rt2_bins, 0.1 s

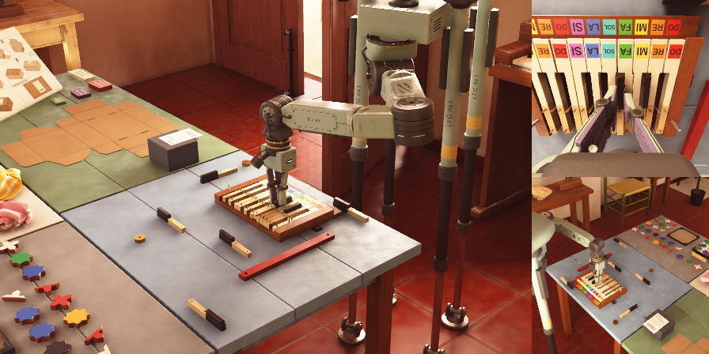R 529 -173 52, 0 0 -100, 35 94 0, 10. Base. Camera 2043 744 999, -76 -48 -45, -52 85 -3

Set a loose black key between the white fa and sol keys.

0 128 128 128 128 128 128 255 128 128 128
